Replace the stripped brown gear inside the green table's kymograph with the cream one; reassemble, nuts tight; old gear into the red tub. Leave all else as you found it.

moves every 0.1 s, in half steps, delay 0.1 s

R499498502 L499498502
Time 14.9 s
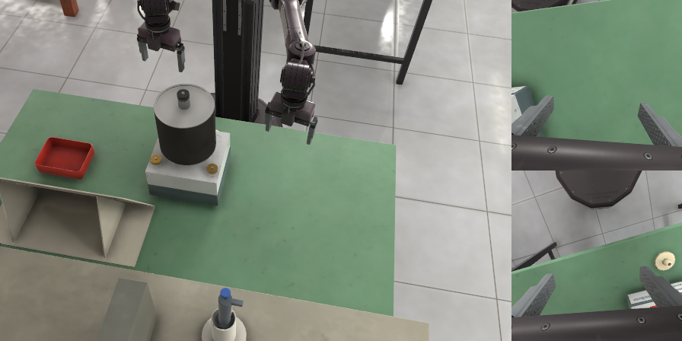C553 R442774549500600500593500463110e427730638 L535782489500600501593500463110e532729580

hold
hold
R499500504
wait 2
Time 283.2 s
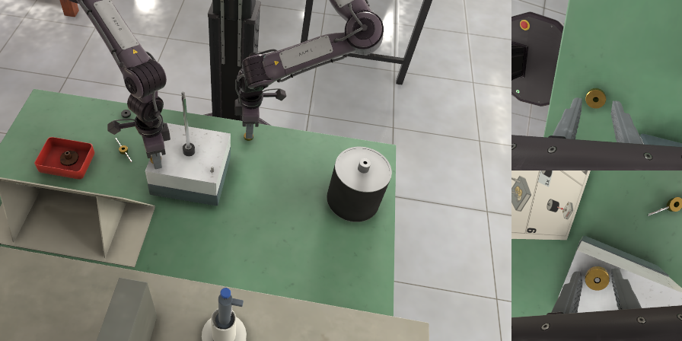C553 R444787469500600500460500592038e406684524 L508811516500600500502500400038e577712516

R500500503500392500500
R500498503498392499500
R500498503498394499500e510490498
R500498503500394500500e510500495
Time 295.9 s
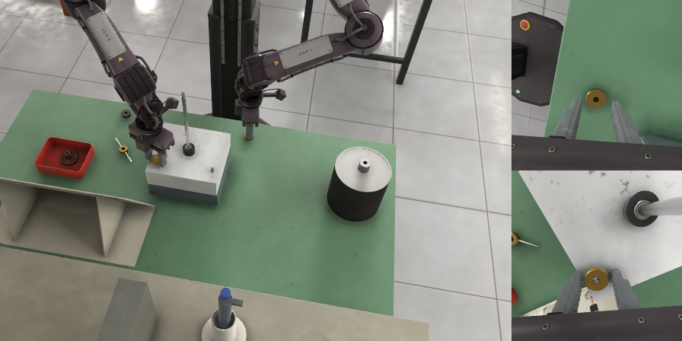C553 R444788469500600500585500447038e403700528 L508811516500600500502500400038e577712516

R500498503500394500500
R500496503500392500500
R500498503500392500500
R499498502500394500500
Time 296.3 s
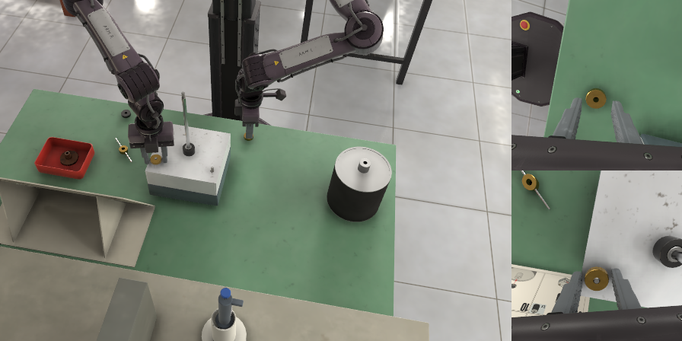C553 R444788469500600500598500521038e403695527 L508811516500600500502500400038e577712516

R499498502500394500500e511474491
R499498504500392500500
R499498504499392502500
R497498503499394502500
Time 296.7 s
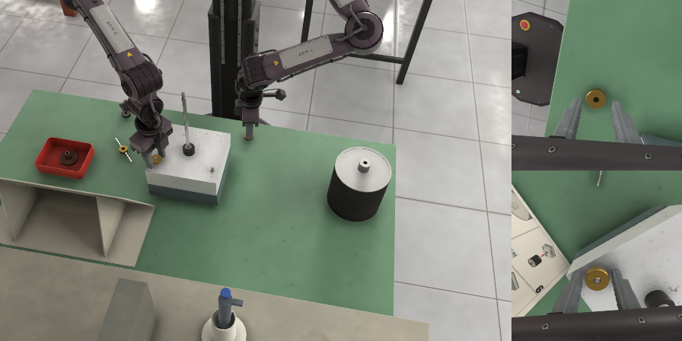C553 R444788469500600500550500587038e404690525 L508811516500600501502501400038e577712516

R500498503500394500500e515470495
R500498503500394500500
R499498502500392500500
R497500503500392500500
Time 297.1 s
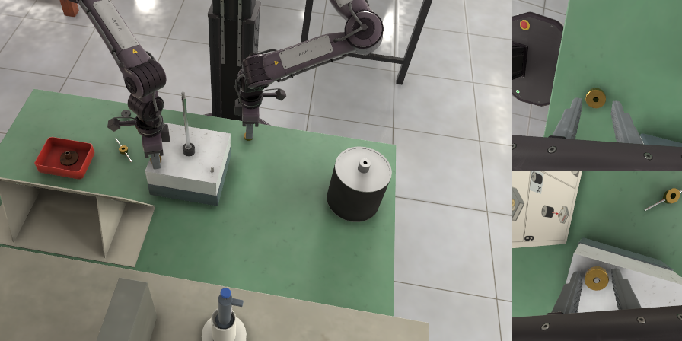C553 R444788469500600499470500595038e406684524 L508811516500600500502500400038e577712516

R500498503499394502500
R499498504499394502500
R499498502500392500500e510494495
R500498503500392500500e503504497
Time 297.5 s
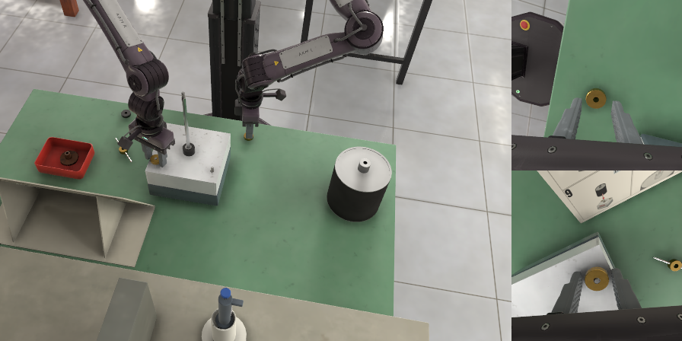C553 R444788469499600499405500532038e409678523 L508811516500600500502500400038e577712516

R499498504500394500500e501504498
R497498503500394500500e503502497
R499498502500394500500e504506498
R499500502500392500500e504506495
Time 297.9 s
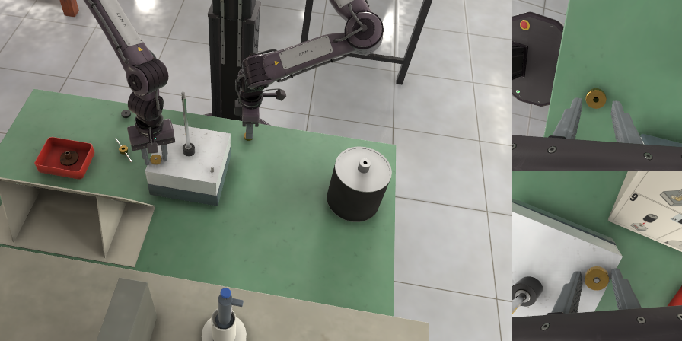C553 R444788469500600499408500461038e409678523 L508811516500600500502500400038e577712516

R499500504500392500500e508502499
R500498503499392502500e505500497
R500498503499392502500e504506498
R500498503500400500500e501510498
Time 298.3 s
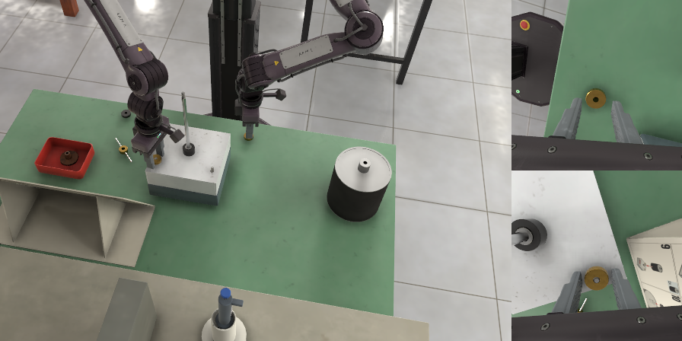C553 R444788469500600499467499406038e409678523 L508811516500600500502500400038e577712516

R497498503500440500500
R497500503500480500500
hold
R500498503500502500478
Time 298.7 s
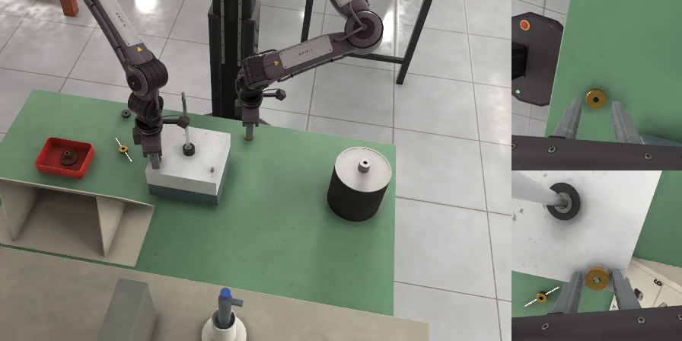C553 R444788469500600499515499401038e408678523 L508811516500600500502500400038e577712516

hold
R497498503500500500500
R497498503
hold
